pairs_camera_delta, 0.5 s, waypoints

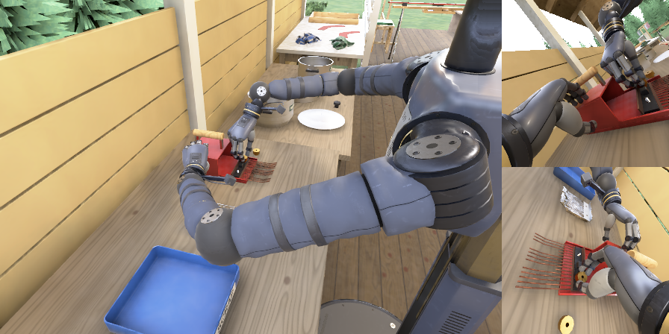R -24 -40 1080, -1 83 56, -63 43 -65, 18, tips 16 30 124, 24 63 125, 6 62 125, -10 42 56, -22 42 51. L -153 -21 1010, -5 16 99, 3 99 -15, 48, tips 15 -15 124, 21 -78 125, 4 -78 125, -12 -79 122, -28 -81 109. Base. Camera 628, 0 -82 -57

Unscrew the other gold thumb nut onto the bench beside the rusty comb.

R: position x=-2 y=+2 z=+1 rotation rx=-0.5 ry=-32.8 rz=-22.8 grip=-14 thumb thumb_x=-1 thumb_y=+11 thumb_z=-3 index index_x=-1 index_y=-7 index_z=-2 middle middle_x=+0 middle_y=-3 middle_z=-2 ring ring_x=+0 ring_y=+0 ring_z=+0 little little_x=+1 little_y=+0 little_z=+0 | L: position x=-1 y=+14 z=+9 rotation rx=-2.3 ry=+0.5 rz=-0.8 grip=-15 thumb thumb_x=+0 thumb_y=+1 thumb_z=+0 index index_x=+0 index_y=+1 index_z=+0 middle middle_x=+1 middle_y=+20 middle_z=-5 ring ring_x=+0 ring_y=-1 ring_z=+0 little little_x=+0 little_y=+0 little_z=+0 | base forward=+0 left=+0 turn_left=+0.0
